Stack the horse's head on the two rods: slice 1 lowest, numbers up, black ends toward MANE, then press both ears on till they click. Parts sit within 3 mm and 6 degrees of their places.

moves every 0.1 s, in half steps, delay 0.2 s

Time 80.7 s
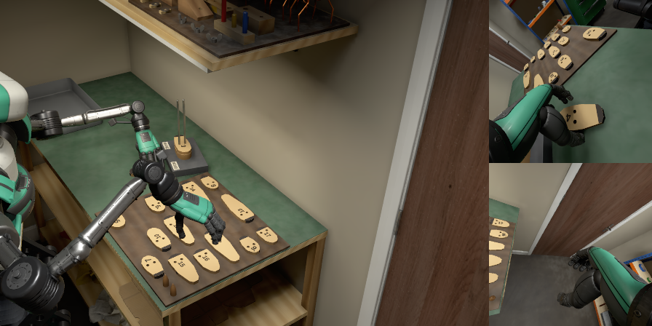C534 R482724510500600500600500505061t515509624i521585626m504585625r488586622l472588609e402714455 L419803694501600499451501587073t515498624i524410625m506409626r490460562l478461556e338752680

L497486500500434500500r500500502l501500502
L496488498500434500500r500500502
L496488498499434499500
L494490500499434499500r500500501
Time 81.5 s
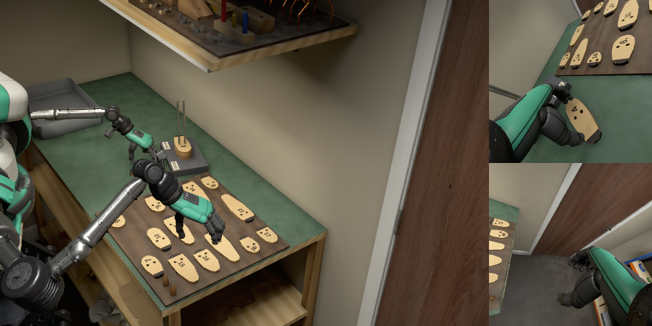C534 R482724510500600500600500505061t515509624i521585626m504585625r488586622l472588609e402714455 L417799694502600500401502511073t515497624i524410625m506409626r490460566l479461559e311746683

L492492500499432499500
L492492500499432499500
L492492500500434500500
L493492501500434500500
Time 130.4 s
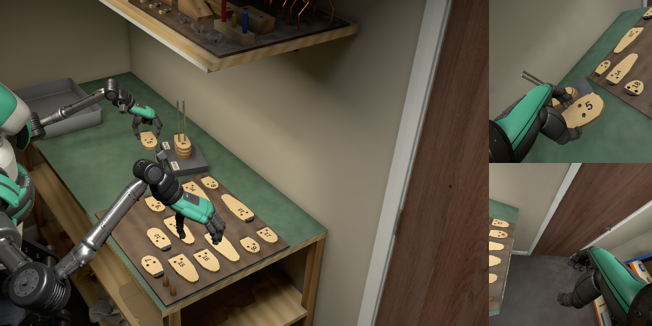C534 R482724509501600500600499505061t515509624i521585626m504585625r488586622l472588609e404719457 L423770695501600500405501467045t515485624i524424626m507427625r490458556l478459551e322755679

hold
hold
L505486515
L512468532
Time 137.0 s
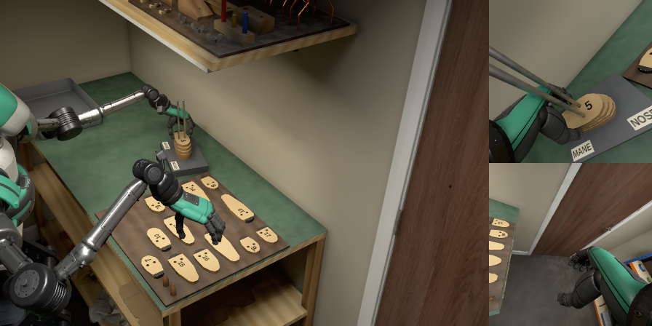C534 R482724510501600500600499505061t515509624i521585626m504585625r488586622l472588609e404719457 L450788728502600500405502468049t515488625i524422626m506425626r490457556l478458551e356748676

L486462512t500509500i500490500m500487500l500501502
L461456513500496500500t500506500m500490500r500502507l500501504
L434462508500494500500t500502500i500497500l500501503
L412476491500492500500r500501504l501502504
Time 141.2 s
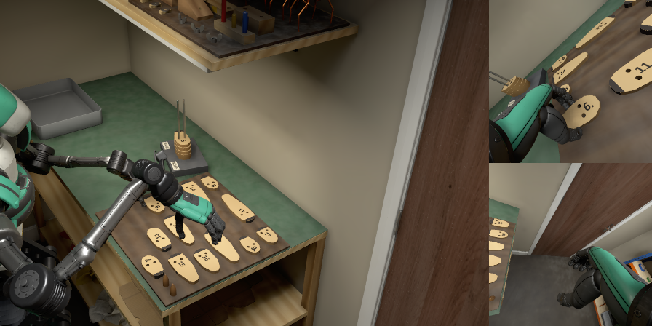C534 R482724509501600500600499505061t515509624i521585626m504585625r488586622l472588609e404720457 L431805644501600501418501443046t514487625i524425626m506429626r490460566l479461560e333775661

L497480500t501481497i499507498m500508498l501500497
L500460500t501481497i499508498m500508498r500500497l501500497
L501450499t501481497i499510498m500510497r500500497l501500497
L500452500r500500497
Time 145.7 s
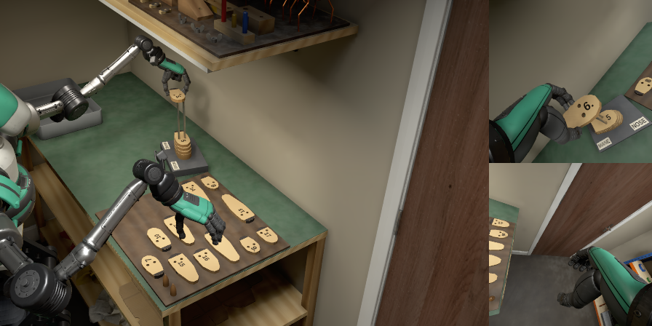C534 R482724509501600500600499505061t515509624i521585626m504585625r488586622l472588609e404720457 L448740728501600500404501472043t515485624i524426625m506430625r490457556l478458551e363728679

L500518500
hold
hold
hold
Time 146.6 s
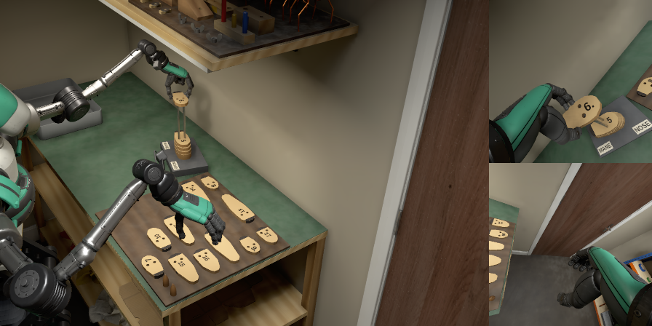C534 R482724509501600500600499505061t515509624i521585626m504585625r488586622l472588609e404720457 L450744728502600500404502472043t514486624i524426626m506430625r490457556l478458551e363730679

L499586501
L499598501
L499604501
L500600500
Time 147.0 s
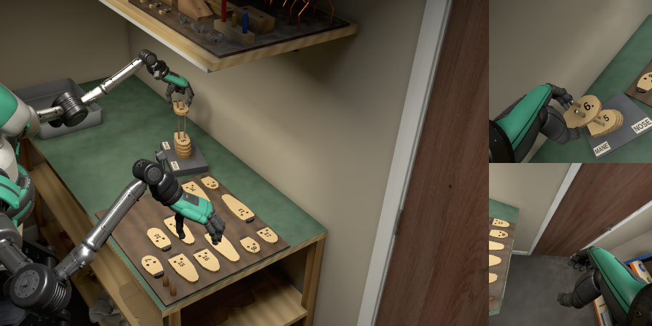C534 R482724509501600500600499505061t515509624i521585626m504585625r488586622l472588609e404720457 L450756728502600500404502472043t515486624i524426625m506430625r490457556l478458551e360736678

L500590500
L500572500
L500552500
L500530500
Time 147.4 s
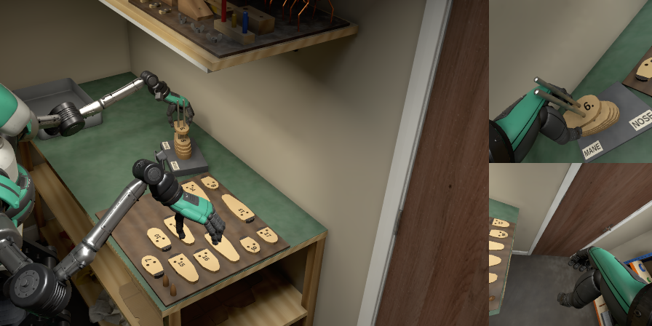C534 R482724509501600500600499505061t515509624i521585626m504585625r488586622l472588609e404720457 L450777728502600500404502472043t515486624i524426625m506430625r490457556l478458551e358744677

L500514500
L500502500
hold
hold
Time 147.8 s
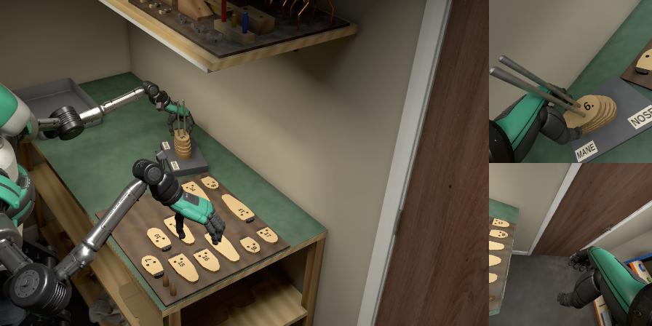C534 R482724509501600500600499505061t515509624i521585626m504585625r488586622l472588609e404720457 L450785728502600500404502472043t515486624i524426625m506430625r490457556l478458551e357747676

L500500500t501490499i500505499m500505498
Lt499500500i500501500m500501500
Lt500501500i500499500m500499500
Lt500501500i500498500m500498500
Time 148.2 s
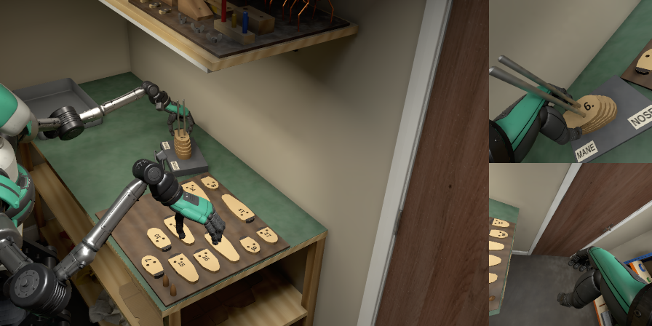C534 R482724509501600500600499505061t515509624i521585626m504585625r488586622l472588609e404720457 L450785728502600500404502472043t515486624i524426625m506430625r490457556l478458551e357747676

Lt500501500i500497500m500497500
L499496501t500502500i500497500m500497500
L497478506500502500500t500507500i500492500m500488500r500502504l500501503
L498452511500506500500t500509500i500489500m500485500
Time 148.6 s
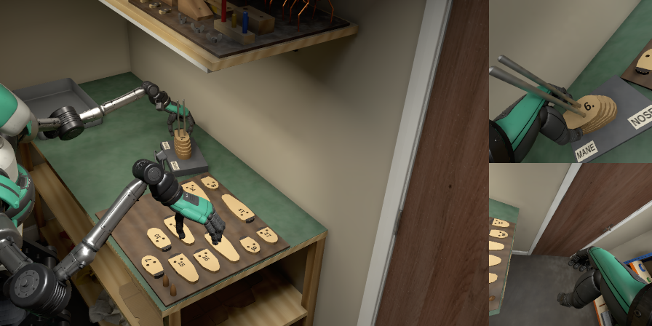C534 R482724509501600500600499505061t515509624i521585626m504585625r488586622l472588609e404720457 L450785728502600500404502472048t515488624i524423625m506427626r490457556l478458551e357747676

L501424514500512500500t500505500r500502507l501502505
L503402511500518500500t500501500r500500504l500501503
L506390505500522500500t500498500r500500504l500500503
L507388495499524501500l500500502
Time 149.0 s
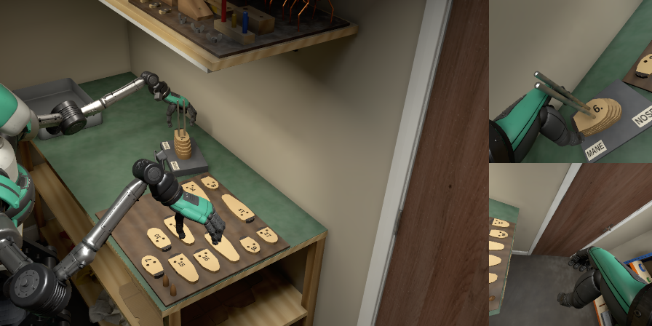C534 R482724510501600500600499505061t515509624i521585626m504585625r488586622l472588609e404720457 L450773730502600500402502478069t515496624i524413625m506412626r490459562l478460555e359742677

L505390480499526501500r500500502
L502392464500528500500l501501502
L497408441501528501500r500501501l501501502
L493426421500528500500r500501501
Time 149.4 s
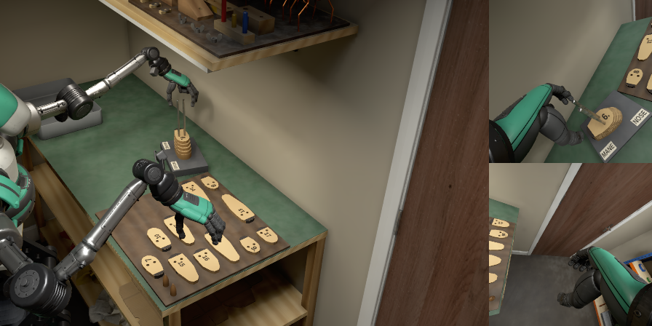C534 R482724509501600500600499505061t515509624i521585626m504585625r488586622l472588609e404720457 L452750728502600499400502496067t515494624i524412625m506412626r490459564l478460558e366727677

L489450404500530500500
L486466396500532500500
L486484390499534501500
L486496387497534500500
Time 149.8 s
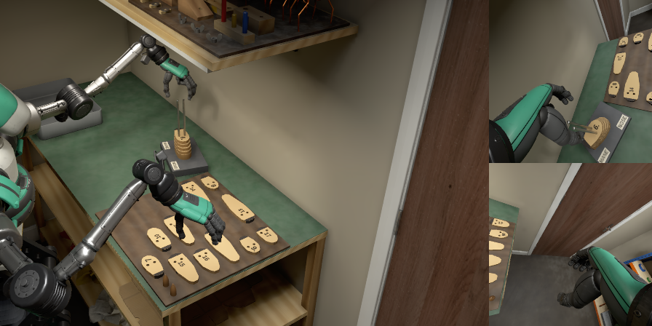C534 R482724509501600500600499505061t515509624i521585626m504585625r488586622l472588609e404720457 L450736711502600500402502517067t515494624i524412625m506412626r490460566l479461559e366727677

L487506386497534500500
L488512384499536501500
L488518384499538501500e501534487
L488522387499540501500e501530487
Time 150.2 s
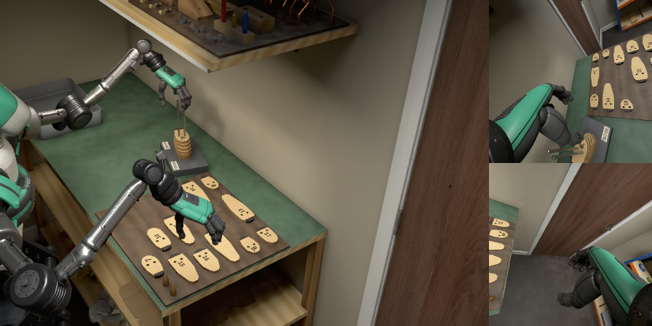C534 R482724509501600500600499505061t515509624i521585626m504585625r488586622l472588609e404720457 L448735688502600500409502541067t515494624i524412625m506412626r490460566l479461560e365736676

L490526391497540500500e498522493
L493528394497540500500e501520490
L493530397497538500500e505520486
L493532400499538501500e507514490
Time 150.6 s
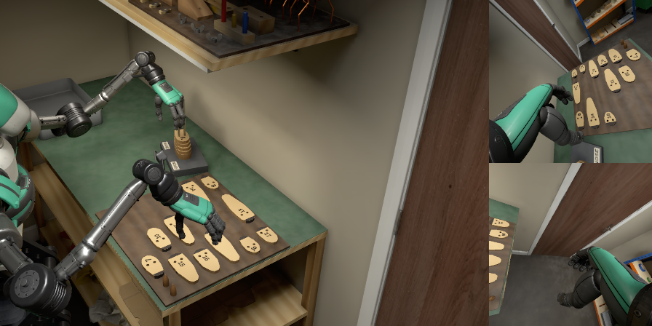C534 R482724509501600500600499505061t515509624i521585626m504585625r488586622l472588609e404720457 L446739665502600500424502565067t515494624i524412625m506412626r490460566l479461560e365742673

L495532404499540501500e509512487
L494534408499540501500
L495532410497540500500
L495534412499538501500
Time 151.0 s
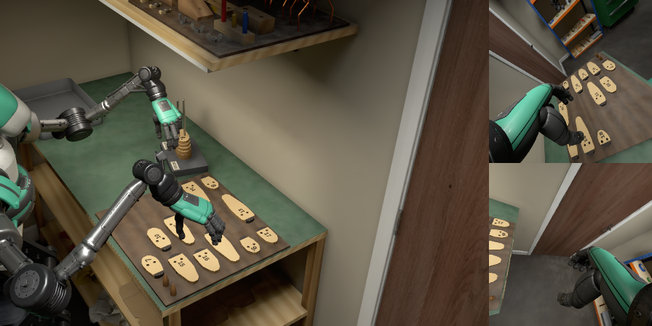C534 R482724509501600500600499505061t515509624i521585626m504585625r488586622l472588609e404720457 L445746645501600499445501584067t515494624i524412625m506412626r490460566l479461560e366745671

L496530415500538500500
L496530415500538500500e523504475
L496530418500540500500e522496479
L496532421500540500500e524498473
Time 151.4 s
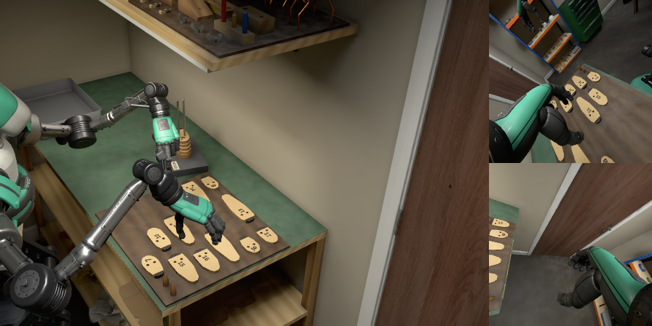C534 R482724509501600500600499505061t515509624i521585626m504585625r488586622l472588609e404720457 L445753627501600499471501596067t515494624i524412625m506412626r490460566l479461560e371748664

L497530422497538500500
L497530422497538500500
L497530425500538500500
L496530427500538500500e529492462
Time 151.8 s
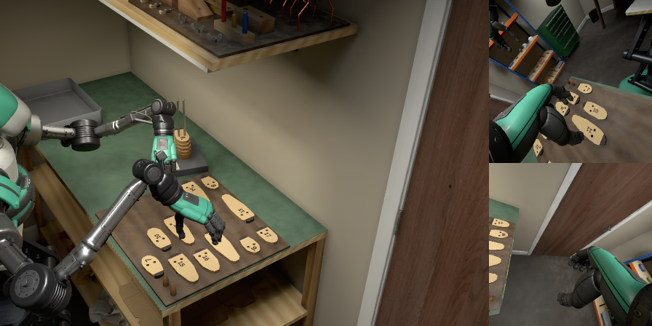C534 R482724509501600500600499505061t515509624i521585626m504585625r488586622l472588609e404720457 L444759610500600498499502600067t515494624i524412625m506412626r490460566l479461560e377748658

L496528427500538500500e528484466
L496528429500538500500e529484459
L496528429500540500500e530478457
L496528429499540499500e530470460
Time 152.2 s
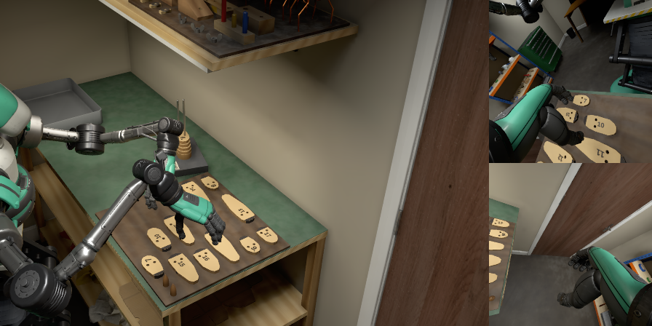C534 R482724509501600500600499505061t515509624i521585626m504585625r488586622l472588609e404720457 L444765594499600498527502596067t515494624i524412625m506412626r490460566l479461560e383747650

L498528431499538499500e530464457
L496526432500538500500e530462452
L496526432500538500500e530460443
L497528435500538500500e526468432
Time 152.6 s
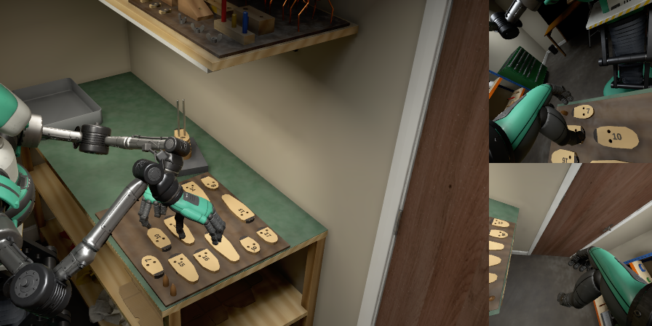C534 R482724509501600500600499505061t515509624i521585626m504585625r488586622l472588609e404720457 L443771580499600498553502585067t515494624i524412625m506412626r490460566l479461560e390741641

L498524436499538499500e520468424
L497524441499536499500e516468423
L498518455501528499500e509472433
L498512469501518499500e504482450
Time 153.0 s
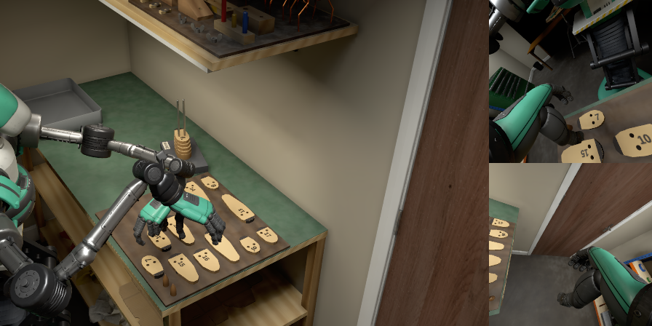C534 R482724509501600500600499505061t515509624i521585626m504585625r488586622l472588609e404720457 L443777566498600498574503567067t515494624i524412625m506412626r490460566l479461560e395734627

L501504484500510500500
hold
L499500501
hold
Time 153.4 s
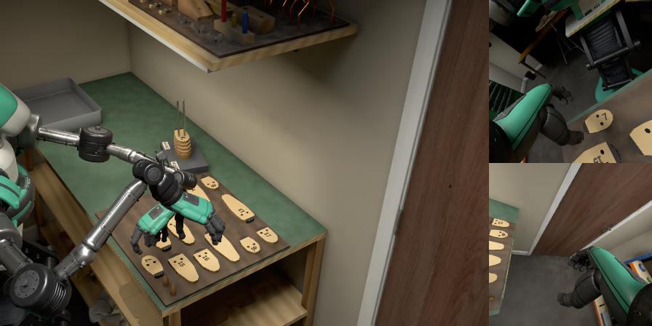C534 R482724509501600500600499505061t515509624i521585626m504585625r488586622l472588609e404719457 L443779560498600499582502558067t515494624i524412625m506412626r490460566l479461560e397729616

hold
R500500500 L500500500
R500512500e503512500 L500512500e499530499
R501530501e506530500 L500530500e498566496
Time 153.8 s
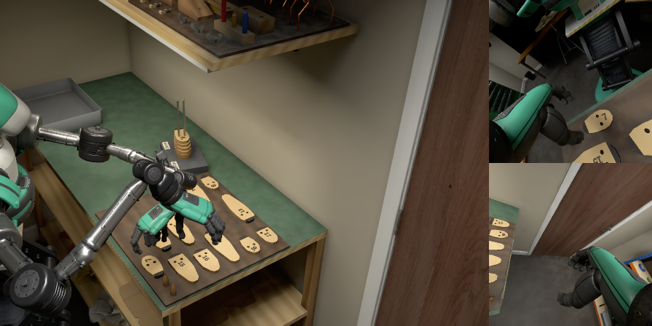C534 R482724509501600500600499505061t515509624i521585626m504585625r488586622l472588609e404720457 L443779561498600499582502558067t515494624i524412625m506412626r490460566l479461560e397729616

R501548501499500501500e507546498 L500548500e498590496
R504554501e505550497 L503554500e500590494
R503554500e504550496 L501554501e500586494
R499544499e504548496 L500546500500500500500e501578496
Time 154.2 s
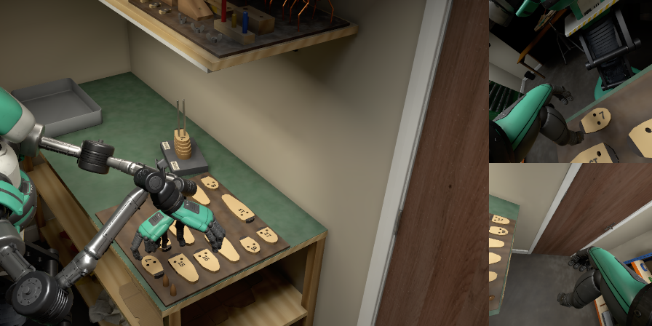C534 R482732510500600500600500505061t515509624i521585626m504585625r488586622l472588609e404725457 L443787560498600499582502558067t515494624i524412625m506412626r490460566l479461560e397741615

R496536499e505546497 L499536499e503572497
R496524499e510544501 L499526499e504570498
R497508500501500499500e509530502 L499510501e501548496
hold
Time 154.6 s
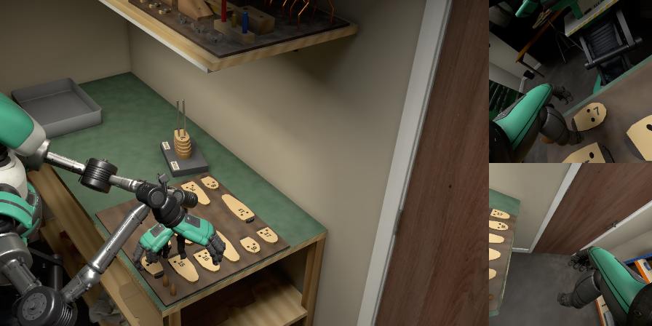C534 R482742509500600500600500505061t515509624i521585626m504585625r488586622l472588609e405735456 L443796560498600499582502558067t515494624i524412625m506412626r490460566l479461560e397758614

R497494500 L499494499
hold
hold
E500499
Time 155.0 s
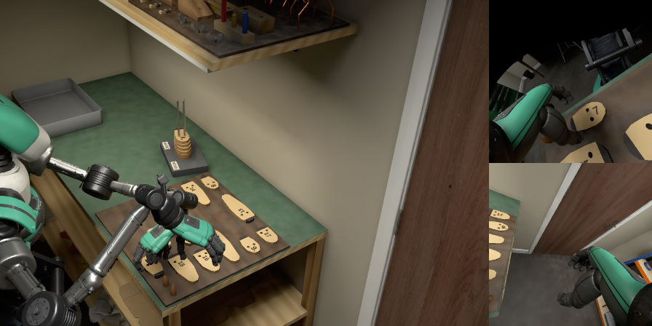C534 R482741509501600500600499505061t515509624i521585626m504585625r488586622l472588609e407739456 L443797561498600499582502558067t515494624i524412625m506412626r490460566l479461560e397764613

E500485
E501461
E502440
E503436
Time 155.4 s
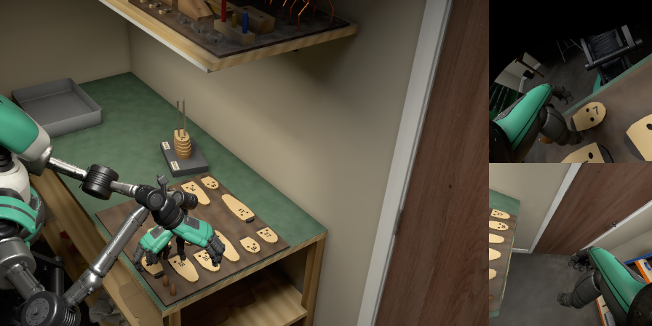C534 R482742509501600500600499505061t515509624i521585626m504585625r488586622l472588609e406739456 L443797560498600499582502558067t515494624i524412625m506412626r490460566l479461560e397763613

E502454
hold
hold
hold
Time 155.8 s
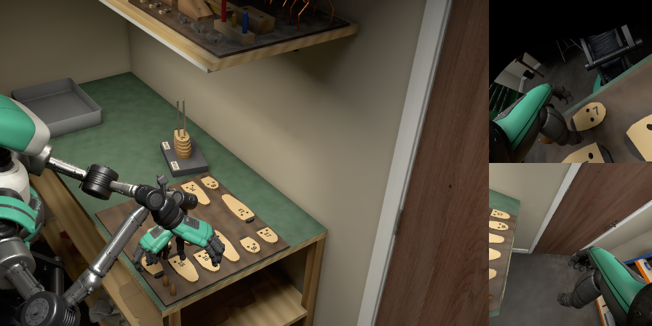C534 R482742509501600500600499505061t515509624i521585626m504585625r488586622l472588609e406739456 L443797560498600499582502558067t515494624i524412625m506412626r490460566l479461560e397763613

hold
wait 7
L503512508501500499500t500498500i500502500m500502500
L506524514t500495500i500505500m500505500e502500518
L505532513e502498521
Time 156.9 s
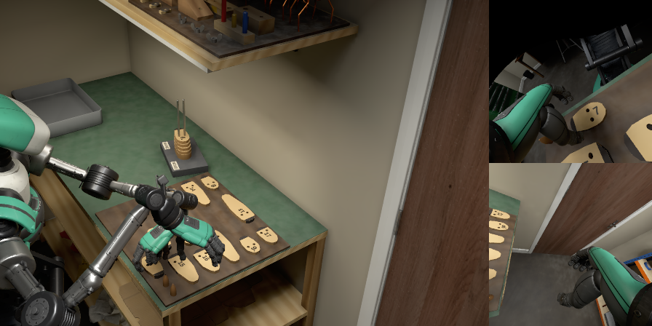C534 R482742509501600500600499505061t515509624i521585626m504585625r488586622l472588609e406739456 L443797560498600499582502558067t515494624i524412625m506412626r490460566l479461560e397763613

L502530507t500496500i500505500m500505500e502496518
L501522501t500496500i500505500m500505500e499494510
L500514500t500496500i500505500m500505500e502496507
L500506500499500499500t500496500i500505500m500505500e500498506
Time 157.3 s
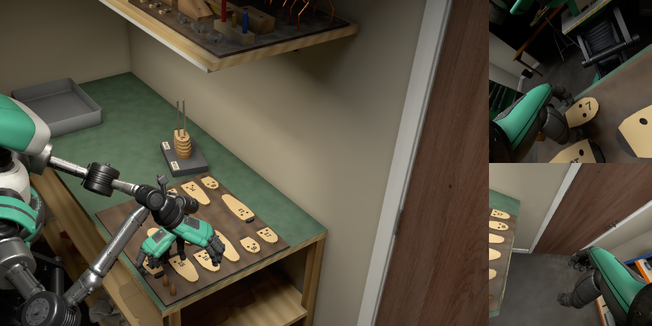C534 R482742509501600500600499505061t515509624i521585626m504585625r488586622l472588609e406739456 L444803563499600500582501558056t515489624i524418625m506418626r490460566l479461560e398763616

L499504501t500496500i500505500m500506500e502498507
L500500500t500496500i500505500m500506500e503494506
Lt500496500i500501500m500506500e503494506
Lt500501500m500506500
